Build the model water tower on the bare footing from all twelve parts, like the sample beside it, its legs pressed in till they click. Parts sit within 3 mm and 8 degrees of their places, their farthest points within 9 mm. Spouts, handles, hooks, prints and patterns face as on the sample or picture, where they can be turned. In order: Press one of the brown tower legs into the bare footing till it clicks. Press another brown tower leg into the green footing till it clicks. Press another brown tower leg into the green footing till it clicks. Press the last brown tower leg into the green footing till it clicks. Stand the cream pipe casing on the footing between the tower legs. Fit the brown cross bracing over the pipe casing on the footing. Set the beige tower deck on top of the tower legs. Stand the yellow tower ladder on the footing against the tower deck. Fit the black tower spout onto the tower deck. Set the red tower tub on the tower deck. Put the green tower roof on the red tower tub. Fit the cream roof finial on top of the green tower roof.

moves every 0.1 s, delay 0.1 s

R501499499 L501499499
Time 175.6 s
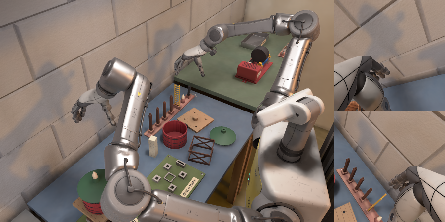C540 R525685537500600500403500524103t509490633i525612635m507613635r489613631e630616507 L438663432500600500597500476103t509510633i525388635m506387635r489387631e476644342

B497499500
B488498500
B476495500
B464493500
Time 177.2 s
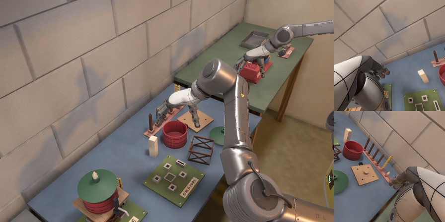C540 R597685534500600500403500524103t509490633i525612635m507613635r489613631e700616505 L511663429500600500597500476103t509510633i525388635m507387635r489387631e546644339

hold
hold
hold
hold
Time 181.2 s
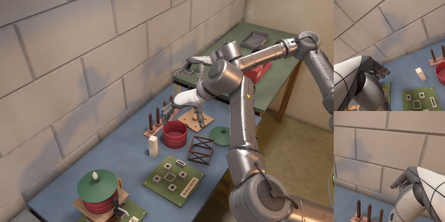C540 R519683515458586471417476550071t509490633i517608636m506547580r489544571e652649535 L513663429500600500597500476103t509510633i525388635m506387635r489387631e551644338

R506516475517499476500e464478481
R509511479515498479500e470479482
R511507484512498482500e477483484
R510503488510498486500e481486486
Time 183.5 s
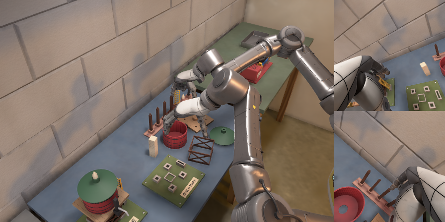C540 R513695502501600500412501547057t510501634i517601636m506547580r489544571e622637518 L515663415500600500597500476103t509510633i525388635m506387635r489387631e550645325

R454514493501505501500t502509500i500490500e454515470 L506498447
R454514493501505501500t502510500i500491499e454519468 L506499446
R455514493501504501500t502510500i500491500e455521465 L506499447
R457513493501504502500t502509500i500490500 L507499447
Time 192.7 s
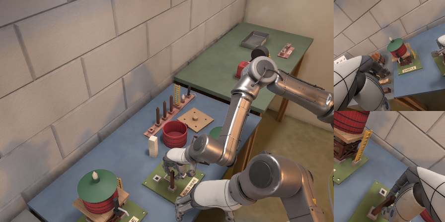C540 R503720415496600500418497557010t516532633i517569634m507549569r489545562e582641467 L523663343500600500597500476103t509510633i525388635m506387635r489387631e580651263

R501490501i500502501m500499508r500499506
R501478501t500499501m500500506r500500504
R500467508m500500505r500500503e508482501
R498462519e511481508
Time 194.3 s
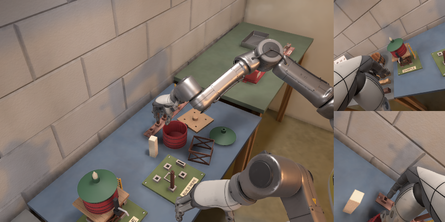C540 R492705479499600500418499557016t515528634i517574635m507547580r489543571e597640498 L523663343500600500597500476103t509510633i525388635m506387635r489387631e580650263

R491499556e501513509
R492499556501500500500e499515508
R493498548e497513504
R495499536e496511501
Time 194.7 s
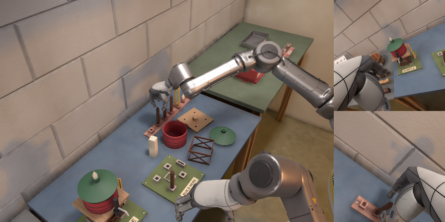C540 R488705502501600500418501557016t515528634i517574635m507547580r489543571e598644502 L523663343500600500597500476103t509510633i525388635m506387635r489387631e580651263

R498499520
hold
hold
hold
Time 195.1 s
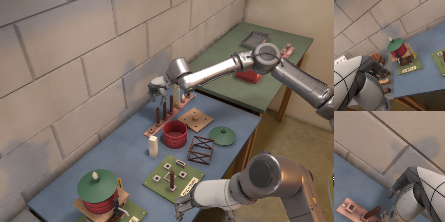C540 R487705509500600500418500557016t515528634i517574635m507547580r489543571e598647503 L523663343500600500597500476103t509510633i525388635m506387635r489387631e580651263

R501499500500500500500
hold
R501502500t500502500
R501510500t501504500i500497500
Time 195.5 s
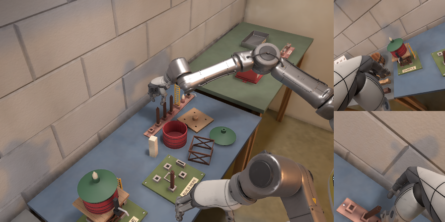C540 R487705509500600500418500557016t515528634i517574635m507547580r489543571e598647503 L523663343500600500597500476103t509510633i525388635m506387635r489387631e580651263

R501518499t501504500
R501524499i500496500
R501525500i500496500
R501523501t500505499i500495499
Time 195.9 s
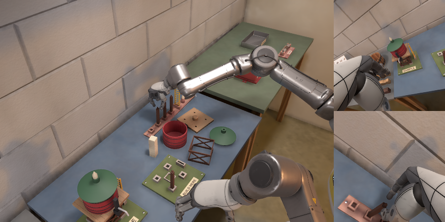C540 R486714509500600500418500557010t516532634i517571635m507547580r489543571e597650504 L523663343500600500597500476103t509510633i525388635m506387635r489387631e580651263

R502518500t500499500i500501500
R502510500t500501500i500499500
Rt500502501i500498501
R501499500
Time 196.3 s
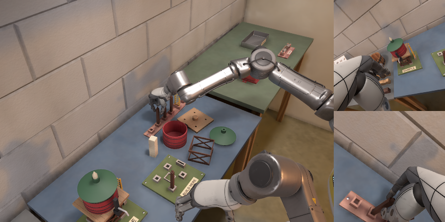C540 R487720509500600500418500557008t516533634i517569635m507547580r489543571e596654505 L523663343500600500597500476103t509510633i525388635m506387635r489387631e580651263

Rt501504500i500496500
Rt501505500i500494500
Rt501505500
Ri501495500
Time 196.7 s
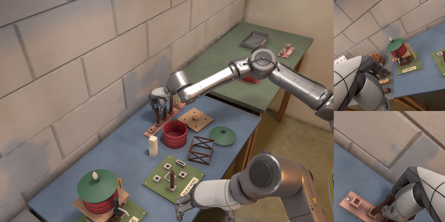C540 R486720509500600500418500557001t516538634i517564636m507547580r489543571e596654505 L523663343500600500597500476103t509510633i525388635m506387635r489387631e580651263

Rt501510496i502489496
Rt503524490i505476489m500500497r500500497
Rt504536481i507465480
R501500500t505537481i508465480m500500496r500500497
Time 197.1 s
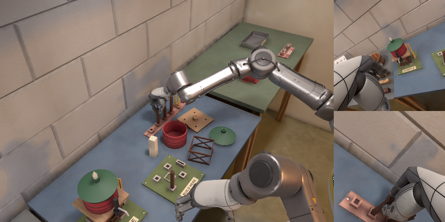C540 R486720509500600500418500557000t517540634i517561635m507547578r489543569e596654505 L523663343500600500597500476103t509510633i525388635m506387635r489387631e580651263

Rt505537481m500500497r500500497
Rt504536481m500500497r500500497
Rt504536481m500500497r500500497
Rt504536481m500500497r500501497
Rt504536481m500500497r500501497
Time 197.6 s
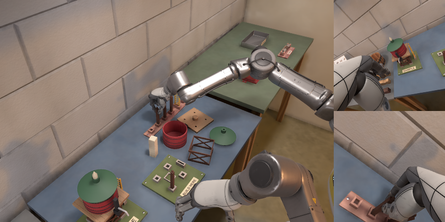C540 R486720509500600500418500557000t517541634i517561635m507547574r489543565e596654505 L523663343500600500597500476103t509510633i525388635m506387635r489387631e580651263

R502491499t504536481m500500497r500501497e498496496
R502479499t504536481m500500497e499491495
R502467490t504536481m500500497r500501498e499485492
R502461478t504536482m500501497e498481488
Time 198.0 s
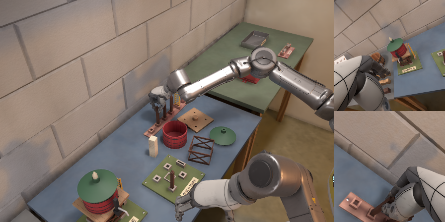C540 R486717509500600500418500557000t517541634i517561635m507548570r489545562e597652504 L523663343500600500597500476103t509510633i525388635m506387635r489387631e580651263

R501463464t504536482r500502499
R501470454t504536481
R501475449t504536481
R501476449t504536481e491485476
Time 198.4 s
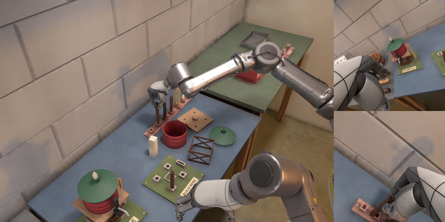C540 R487703496500600500418500557000t517541634i517561635m507549568r489547560e596643499 L523663343500600500597500476103t509510633i525388635m506387635r489387631e580651263

R501476448t504536481e491485474
R502477447t504536481e490486472
R502484446t504536482e488490471
R502492446t504536482e487494471
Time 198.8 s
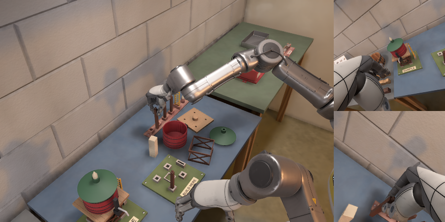C540 R487693474500600500418500557000t517541634i517561635m507549568r489547560e594636490 L523663343500600500597500476103t509510633i525388635m506387635r489387631e580651263

R501504446t504536482e485500471
R502516448t504536481e484505472
R502525451t504536481e484510473
R502529454t504536481e483513474
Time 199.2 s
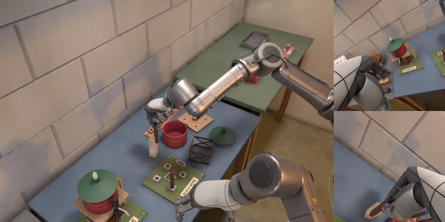C540 R487694451500600500418500557000t517541634i517561635m507549568r489547560e589635478 L523663343500600500597500476103t509510633i525388635m506387635r489387631e580651263

R502531455t504536482e483516473
R502530455t504536482e484517472
R502528466t504536482e487517478
R501524480t504536481e490515486
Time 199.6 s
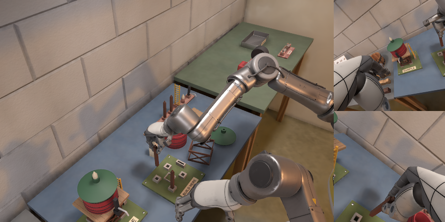C540 R487707432500600501418500557000t517541634i517561635m507549568r489547560e582640467 L523663343500600500597500476103t509510633i525388635m506387635r489387631e580651263

R501515493t504536481
R502506499t504536482
Rt504536482i507464480
Rt504536482
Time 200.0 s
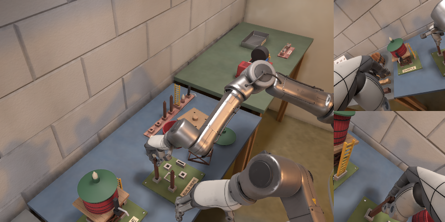C540 R487714426500600500418500557000t517541634i517561635m507549568r489547560e580643464 L523663343500600500597500476103t509510633i525388635m506387635r489387631e580650263

Rt504536482
Rt504536481
Rt504536481i507464479
R501498502t504536481
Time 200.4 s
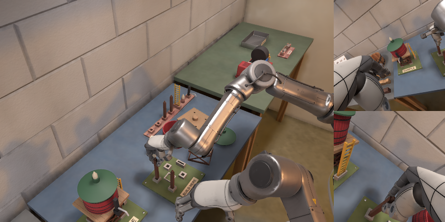C540 R488714426500600500418500557000t517541634i518561635m507549568r489547560e580643464 L523663343500600500597500476103t509510633i525388635m506387635r489387631e580650263

Rt504536481
Rt504536482
Rt504536482
Rt504536482
R501500500t504536482
R502502500502500503500t504536482
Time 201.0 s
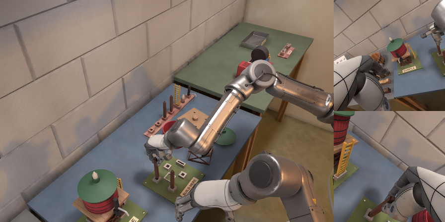C540 R487714426500600500418500557000t517541634i517561635m507549568r489547560e580643464 L523663343500600500597500476103t509510633i525388635m506387635r489387631e580650263

R504504500503500504500t504536482
R503504501t504536482
R502504501500500501500t504536481
R501505500t504536481
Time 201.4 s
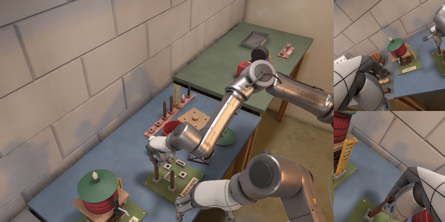C540 R488716426497600503418496557000t517541634i517561635m507549568r489547560e580643465 L523663343500600500597500476103t509510633i525388635m506387635r489387631e580650263

R501506500t504536482
R502505501t504536482
R502505501t504536482
R501504501t504536482
